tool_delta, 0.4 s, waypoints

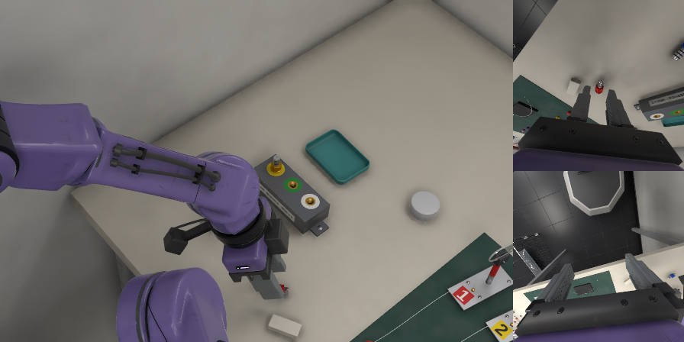R -44 823 318, 0 100 0, -55 0 84, 94. L 59 980 571, 34 94 -3, 10 0 100, 31. Camera 1021, 3 79 61, 100 -4 0

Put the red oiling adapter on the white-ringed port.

R500500500 L506501523500500499500
